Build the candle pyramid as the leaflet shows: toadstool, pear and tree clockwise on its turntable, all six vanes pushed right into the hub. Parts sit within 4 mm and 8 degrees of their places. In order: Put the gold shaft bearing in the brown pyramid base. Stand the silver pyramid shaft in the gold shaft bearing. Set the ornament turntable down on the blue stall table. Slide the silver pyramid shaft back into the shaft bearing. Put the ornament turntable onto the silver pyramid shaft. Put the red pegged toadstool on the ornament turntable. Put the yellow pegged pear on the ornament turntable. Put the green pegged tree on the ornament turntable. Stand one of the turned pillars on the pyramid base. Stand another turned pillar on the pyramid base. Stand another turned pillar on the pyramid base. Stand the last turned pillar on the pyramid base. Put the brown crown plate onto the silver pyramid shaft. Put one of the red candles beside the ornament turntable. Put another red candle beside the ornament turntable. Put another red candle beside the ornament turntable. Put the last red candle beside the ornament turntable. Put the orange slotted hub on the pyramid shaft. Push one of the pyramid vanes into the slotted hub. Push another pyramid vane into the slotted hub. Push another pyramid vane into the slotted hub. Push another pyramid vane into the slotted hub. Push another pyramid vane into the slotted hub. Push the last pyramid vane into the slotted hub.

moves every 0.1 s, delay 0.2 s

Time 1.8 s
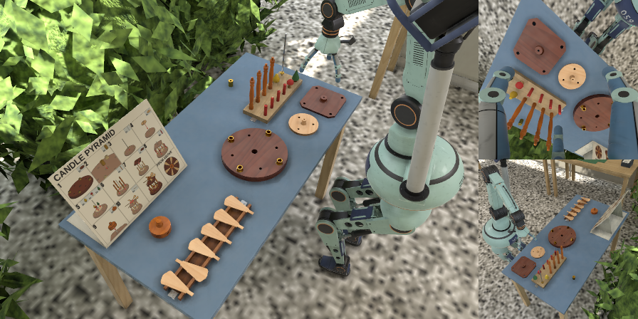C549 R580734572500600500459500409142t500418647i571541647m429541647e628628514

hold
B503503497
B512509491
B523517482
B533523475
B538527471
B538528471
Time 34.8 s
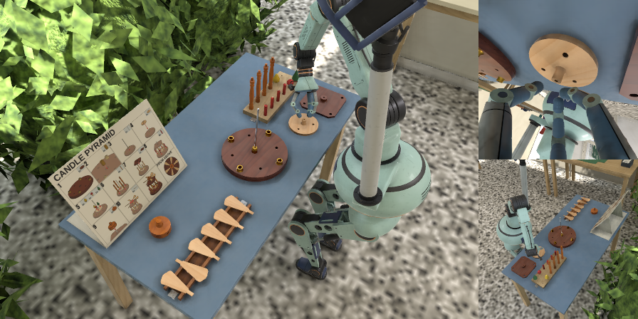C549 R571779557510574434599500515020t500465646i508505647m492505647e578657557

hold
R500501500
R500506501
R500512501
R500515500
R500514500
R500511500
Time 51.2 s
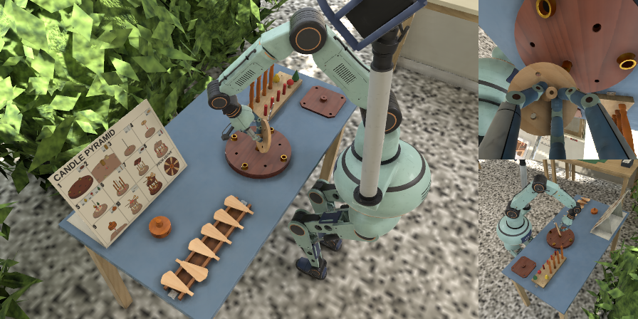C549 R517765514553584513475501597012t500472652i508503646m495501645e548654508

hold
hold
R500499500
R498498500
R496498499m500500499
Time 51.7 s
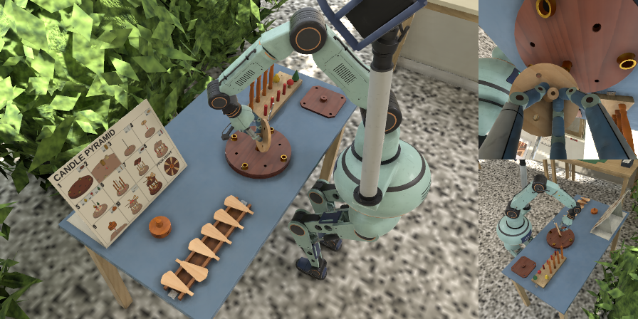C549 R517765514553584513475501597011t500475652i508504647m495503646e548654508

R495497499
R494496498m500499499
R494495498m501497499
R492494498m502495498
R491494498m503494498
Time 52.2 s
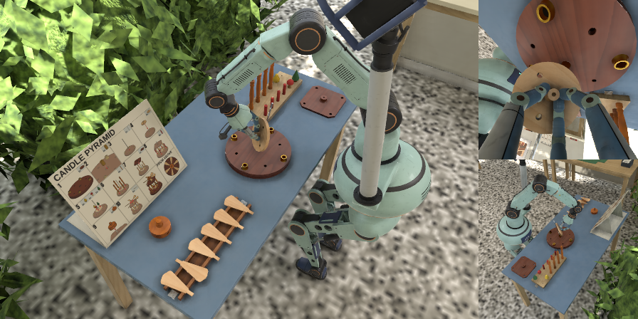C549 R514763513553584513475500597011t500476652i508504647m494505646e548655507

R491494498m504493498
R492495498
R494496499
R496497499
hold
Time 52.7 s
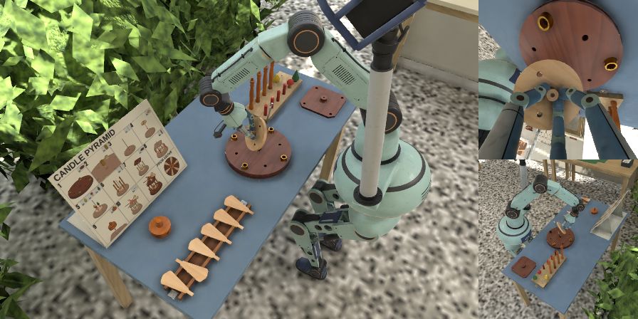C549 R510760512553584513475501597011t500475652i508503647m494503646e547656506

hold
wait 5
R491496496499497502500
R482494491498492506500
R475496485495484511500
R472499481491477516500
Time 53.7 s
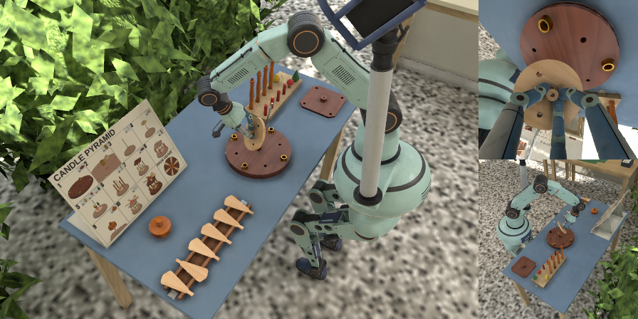C549 R507759511551585514471501596011t500475652i508503647m494503646e547655505

R472502480488473518500
R473504481486472519500
R474507481484471518500
R475509481482470516500
R475511482479470514500
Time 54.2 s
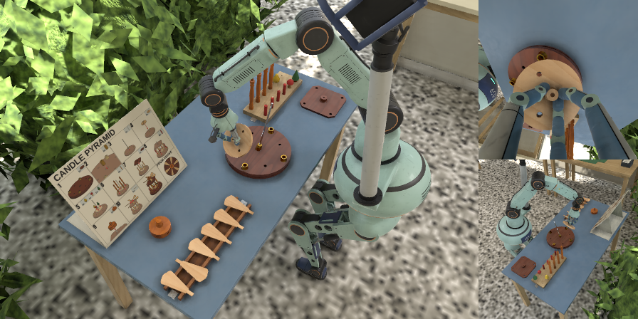C549 R492760500517598510432504573011t500475652i508503647m494503646e553649503

R475513483478470511500
R475515484477470509500
R475517484477471507500
R476521485477472504500
R479525486478474502500
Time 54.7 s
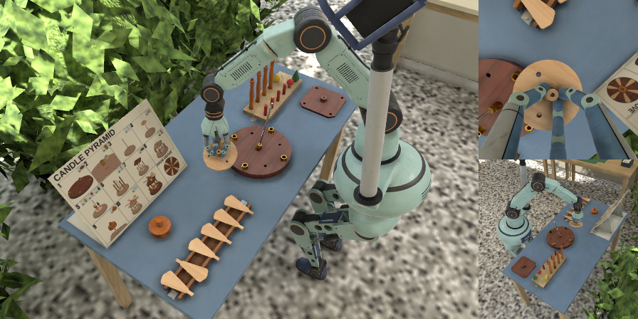C549 R478767489501597475403507523011t500475652i508503647m494503646e546657507

R485524490484481501500
R492521495491490500500
R498514498
R500508500
hold
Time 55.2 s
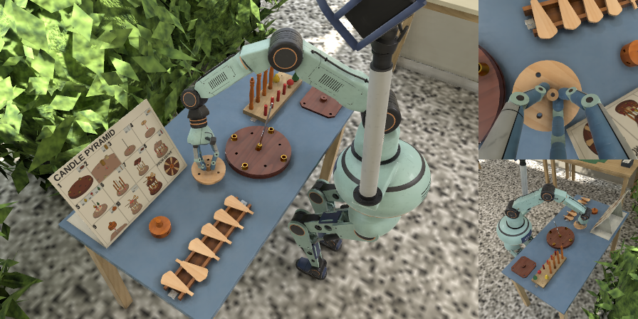C549 R470778483513587452401507487011t500475652i508503647m494503646e534674510

hold
hold
hold
hold
R500507500497500501500
R500514501495500501500
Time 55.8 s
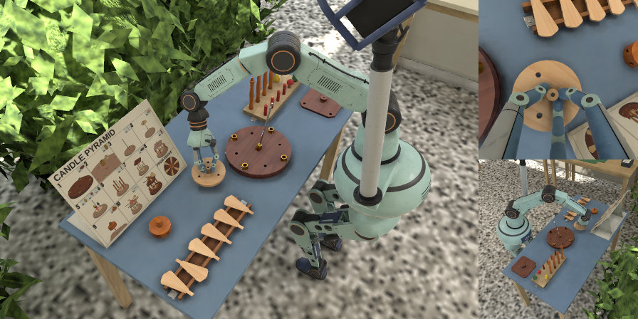C549 R470779483512587451401507488011t500475652i508503647m494503646e534674511

R500516502496500501500
R500513501497500502500
R501510500498500501500
R500507500
R500504500
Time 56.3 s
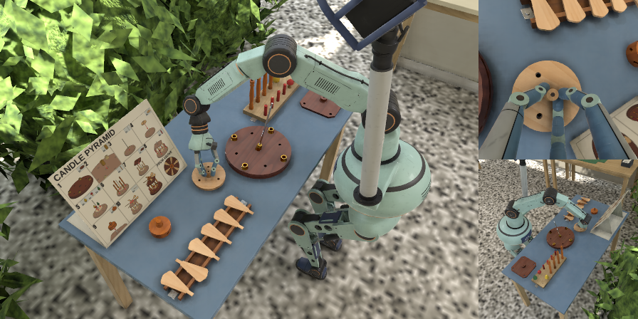C549 R471786483511583446401504487011t500475652i508503647m494503646e532679513

hold
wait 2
Rt500495499i502502500m496502500
hold
Rt500495499
Rt500495498m496503500
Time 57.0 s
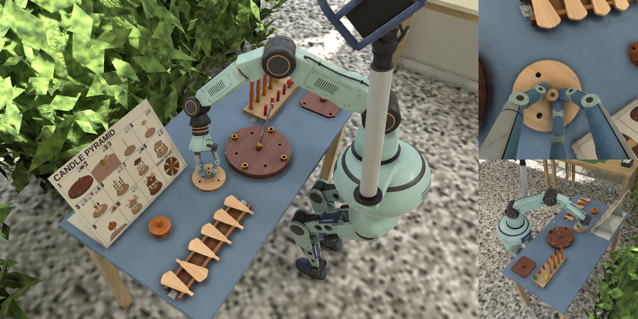C549 R471787483511583446401504487014t500473652i508504646m493504646e531680513

Rt500495498i501501500m495503500
Rt500495498m496502500
Rt500495498m496503501
Rt500495498m495503502
Rt500497499m494504503
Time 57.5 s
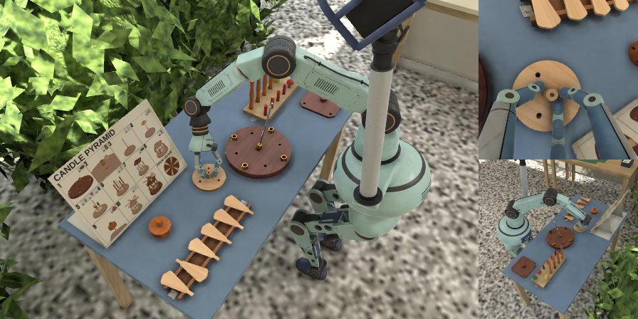C549 R471787483511583446401504487024t500465649i510506647m488506646e531680513

Rm494504503
Rm494504503
Rm493504503
R499501501
R498497503m493503503
R497492506
R497486509m496501502
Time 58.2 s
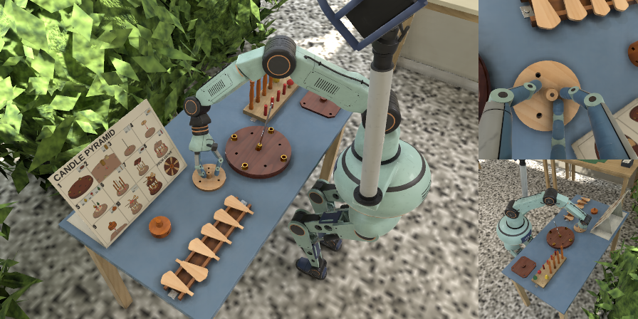C549 R470787483511583446401504487028t500461648i510506647m487508647e531680513

R497482511t500501499m502499499
R498483510t500502499m505498498
R498487508
R499493505
hold
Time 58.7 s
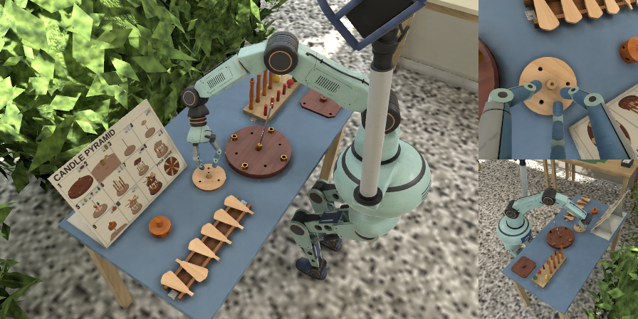C549 R469779488510583446401504487029t500463647i510506647m484509648e533677515

hold
hold
R502491504500502500500t500513499i507504500m497502499
R506480509501506500500
R515468514503515499500t500513500
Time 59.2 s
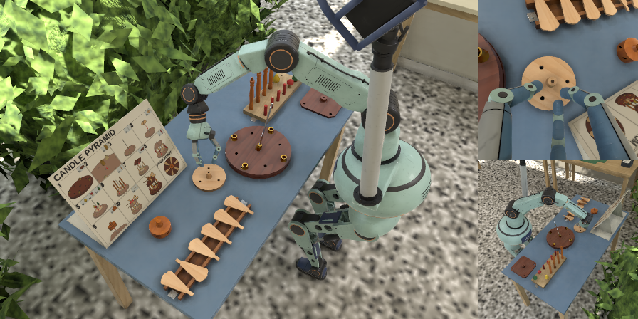C549 R469776490510583446401504489026t500466647i511506646m486508647e534675515

R525459516505525498500t500499499i500500499m501499499
R534454518507533497500t500502498i492496496m508495496
R540454519507539495500t500502499i498499499m501499499
R542457517506541493500t500509498i494496497m506496497
R543459516506542492500t500513496i490494494m510494494
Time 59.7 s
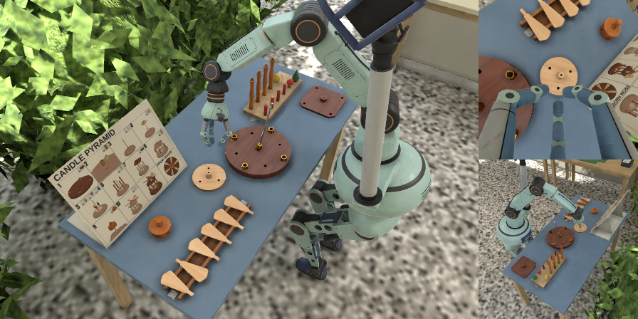C549 R482755499488588455408507538018t500477645i512507644m488507644e558647516

R542462516505543491500t500513495i486492492m514492492
R543462516504544490500t500497503i508505504m492505504
R544464516502545489500t500492505
R543466516500545489500
R543469516499546489500
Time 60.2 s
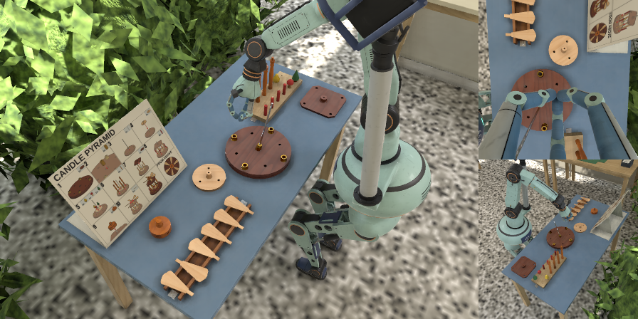C549 R505735510474594478467513594014t500483645i512507645m488507644e593629508

R543473515498546489500
R541479515496545489500
R537487514495543491500
R524501509496530493500
R511511504497516496500
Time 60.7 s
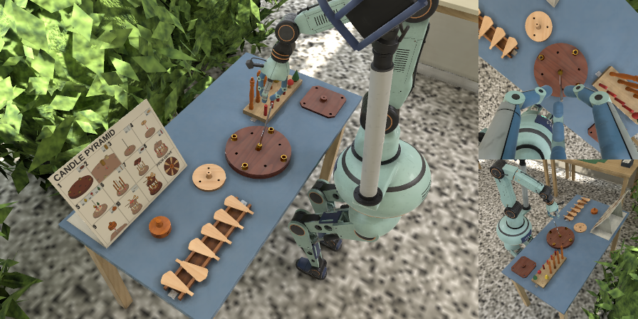C549 R528722519480598492550517585023t500480647i517510646m483510646e617626501

R502512502499507498500
R500507501
R500503500
hold
hold
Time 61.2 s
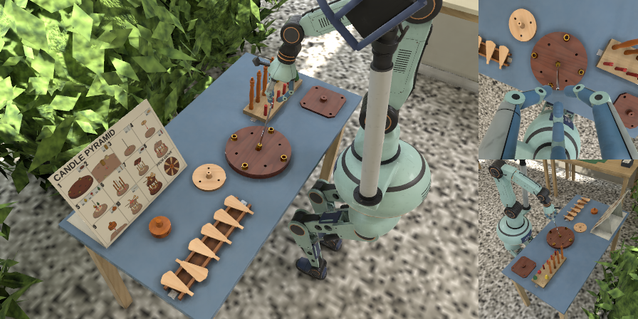C549 R531726520482598493563517576023t500480647i517510646m483510646e616626501

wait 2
R498507499
R497515499
R496520499
R496522498
R496522498
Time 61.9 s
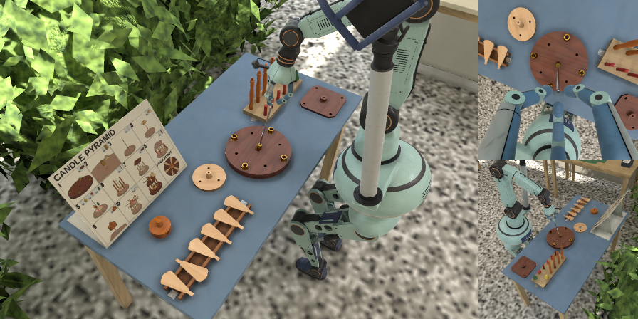C549 R530729520482598493563517576023t500480647i517510646m483510646e614626502

R496520498
R497516499
R499510500500500500500
R500504500
R500501500
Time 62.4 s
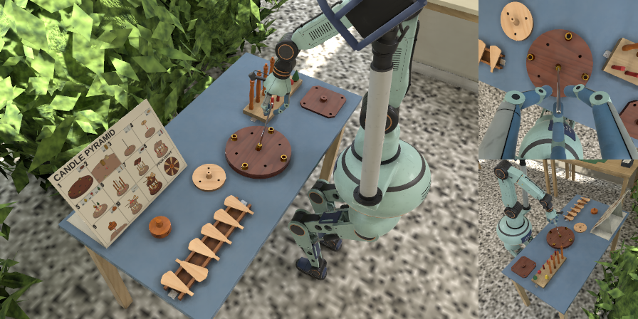C549 R528741519483598493563517576023t500480647i517510646m483510646e605627505

hold
hold
Rt500505500i496498500m504498500
hold
Rt500505500i496498500m504498500
Rt500505500i496497500m504498500
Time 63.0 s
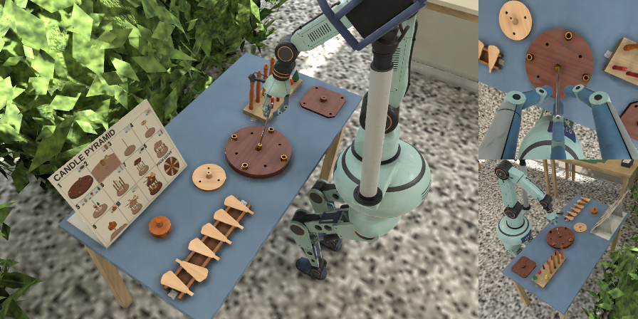C549 R528742519483598493563517576017t500484647i514508647m485509646e605627505

Rt500505500i496497500m504498500
Rt500505500i496497500m504498500
Rt500505500i495497500m504497500
Rt500505500i495498500m504497500
Rt500501500i499500500m504497500
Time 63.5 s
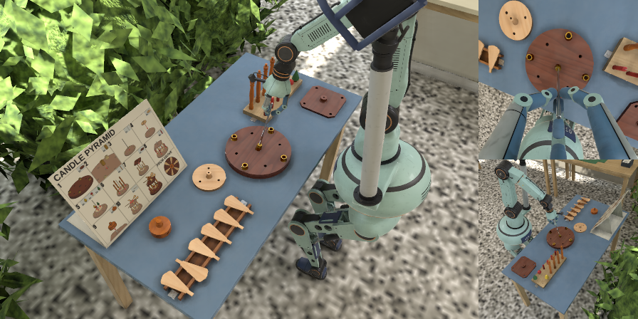C549 R528742519483598493563517576006t500490647i510505647m490506647e605627505

Rt500503498i496498497m503498498
Rt500506496i492495495m507496495
Rt500507496
Rt500505497i494496496m505497496
Rm505497497
R497499499501500498500
R493499497501500496500i494496497
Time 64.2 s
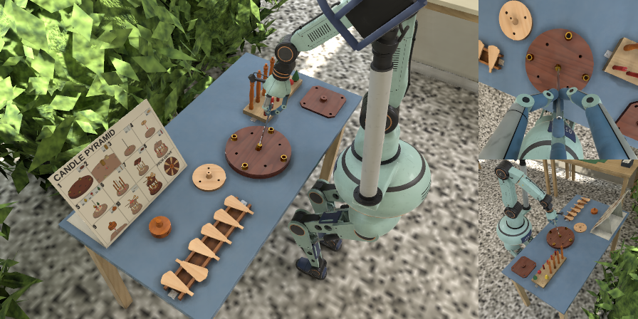C549 R528742519483598493563517576002t500492646i508504646m492505646e605627505

R490499496502500495500
R489499496502500494500
R489499496502500494500
R489500496502500494500i493496496m506497497
R489500496503500494500t500505498m507497497
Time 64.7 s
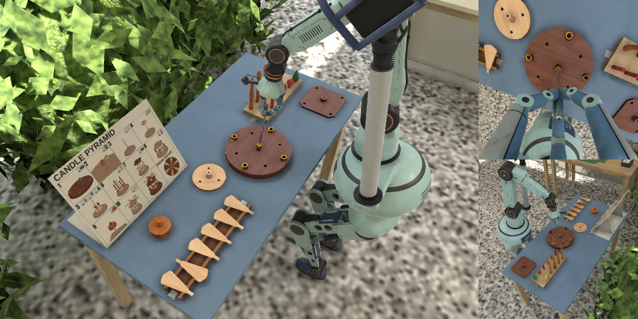C549 R524741517491600496564509576002t500492646i508504647m492505646e600627507

R489500496503500494500
R492500497502500496500m507496496
Rt500506497i493495496
hold
hold
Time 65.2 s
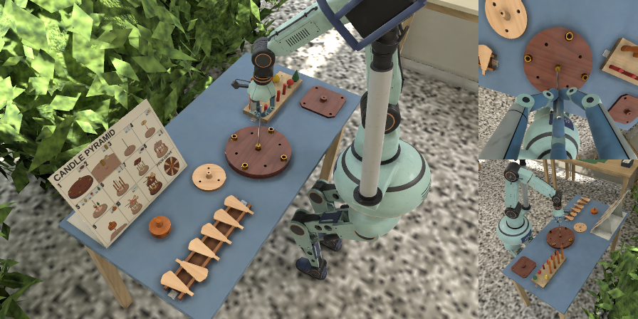C549 R519741515501600501564499576002t500492647i508504647m492505646e591630508

Rt500503499i496498498m504498498
Rt500499500i500501500m500500501
Rt500498500i502501500m498501500
Rt500496500i504502500m496502500
Rt500490499i508505499m491505499
Rt500491500i507504500m493504500
hold
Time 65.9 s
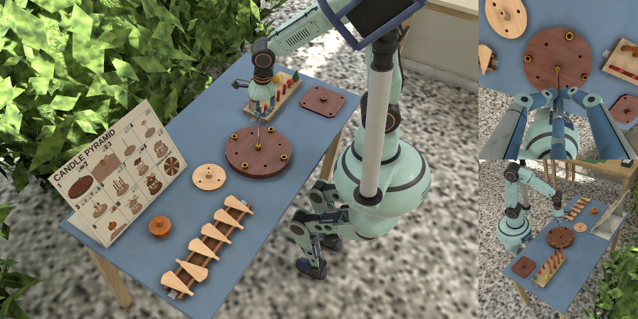C549 R519741515500600501564499576008t500489647i511506647m489506646e591630508

hold
hold
hold
R500490500t500496500i503502500m497502500
R500480500
R500473500i503502500
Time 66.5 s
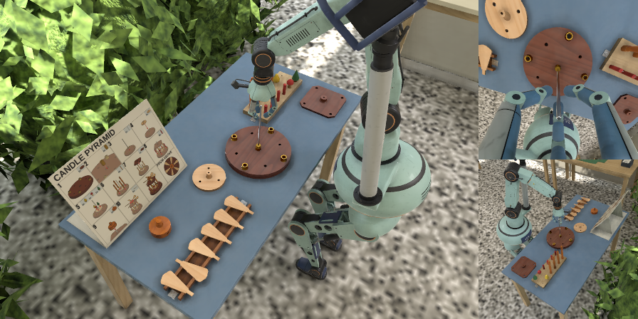C549 R519741515500600501564499576023t500481647i517509647m483510646e592629508

R499472499499500499500
R491475494497503497500
R481483489494506494500
R467504482489510489500
R458525476485513487500
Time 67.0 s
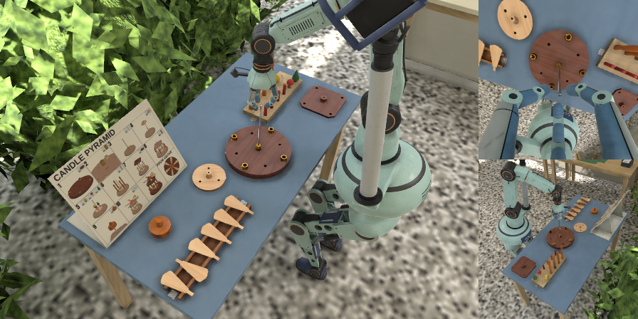C549 R517727513503600498567500574030t500477647i520512647m480512646e592629508

R455539474484514487500
R458544475484514488500
R460547476483514490500
R462548478484513492500
R465550479484512493500
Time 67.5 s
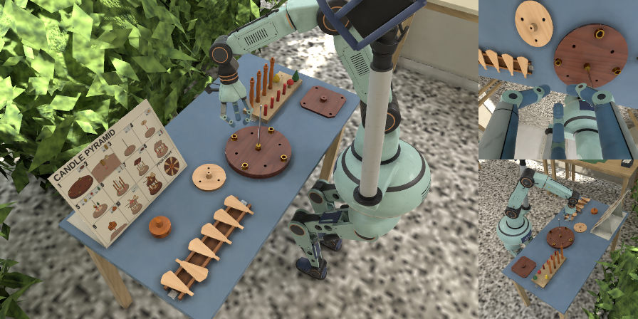C549 R496742499523592469582499557030t500477647i520512647m480512646e556648512

R467552480485511494500
R472552483487510495500
R478549487490509497500
R486539492493506499500
R493527496497503500500
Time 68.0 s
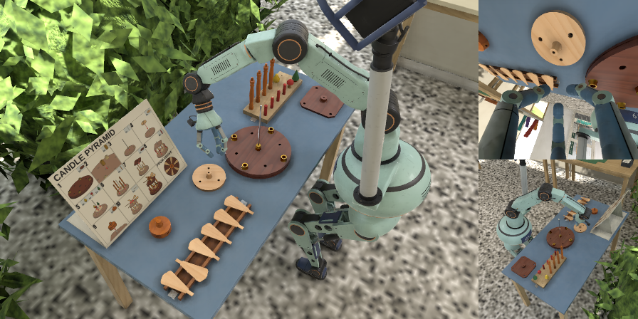C549 R480766488527579444591499542030t500477647i520512647m480512646e537670515

R498516499
R500509500
hold
R500501500
hold
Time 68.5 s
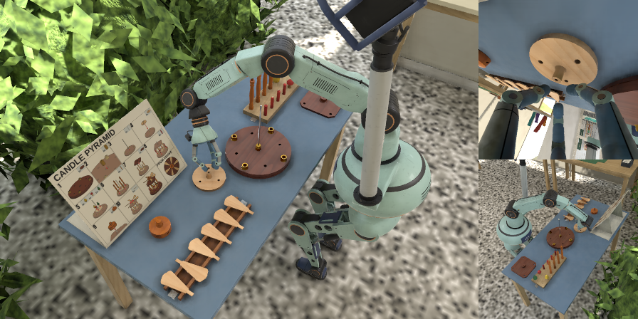C549 R476779485525574438593500537030t500477647i520512647m480512646e531682516

hold
hold
Rt500497499i498499500m502499500
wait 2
Rt500496500i498499500m502499500
Rt500495500m502499500
Rt500495500i498499500m502499500
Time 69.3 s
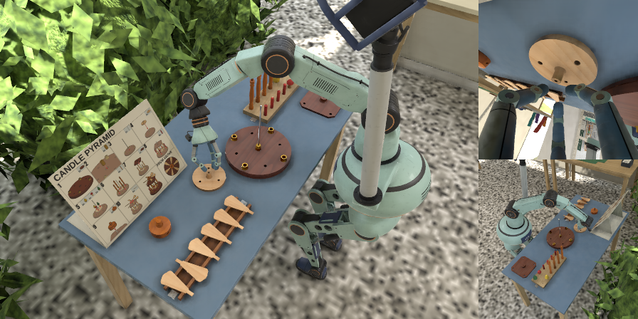C549 R476779485524575438593500536030t500473646i518511647m482511646e531681516

Rt500495500i498499500m502499500
Rt500495500m502499500
Ri498499500m502499500
Ri498499500m502499500
Ri498499500m502499500
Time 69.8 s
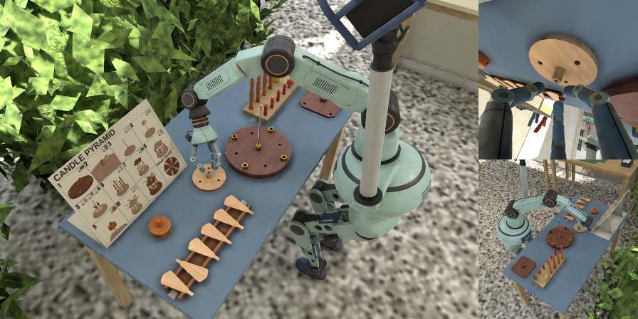C549 R476779485524575438593500536030t500465646i515509647m486509647e531681516

Ri498499500m502499500
Ri498499500m502499500
Ri498499500m502499500
Ri498499500m502499500
Ri498499500m502499500
Rt500500501i498499500m502499500
Ri498499500m502499500
Ri498499500m502499500
Ri498499500m502499500
Ri498499500m502499500
Ri498499500m502498500
Ri498499500
Ri498499500
hold
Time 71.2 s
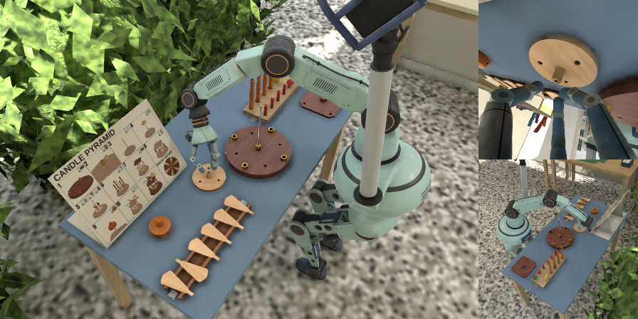C549 R476779485524575438593500536019t500465647i508505647m492504647e531681516

R500501500
R500506500
R500512500
R500515500
R500515500499501500500
R500511500
R500508500
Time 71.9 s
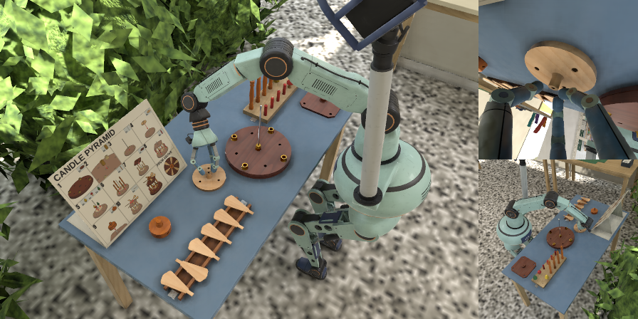C549 R476784485524574438593500536019t500465647i507504647m492504647e530685516

hold
hold
hold
R500500500t500504502i498499498m502499498
hold
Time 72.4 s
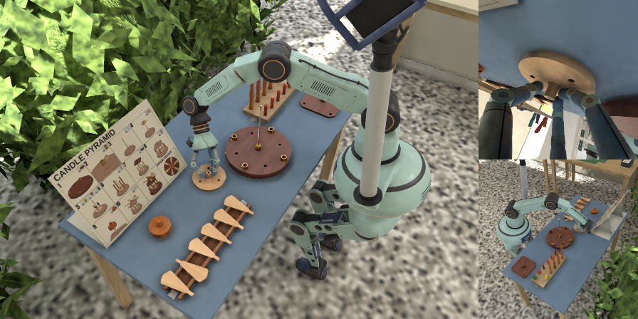C549 R476787485524574437593500536019t500465647i507504647m492504647e529687516

Rt500505502m502499499
Rt500505502
Rt500505502
Rt500507500
Rt500509499
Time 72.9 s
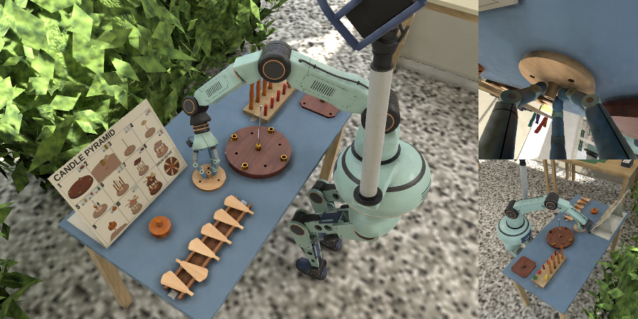C549 R476787485524574437593500536014t500471650i507504646m493503646e529687516

Rt500510498
Rt500509499
Ri498498499
Ri496495498m503496497
Ri496493498m505494496
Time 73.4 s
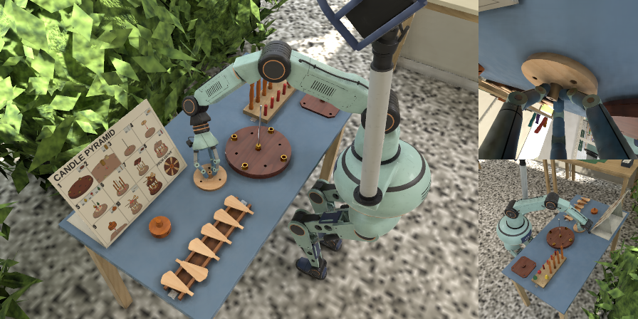C549 R476787485524574437593500536011t500477651i507506646m493505647e529687516

R500499500i496492497m506493495
R500494500i496491497m507492495
R500488500i495490495m507492495
R500486500i494491494
R500487500
R500492500
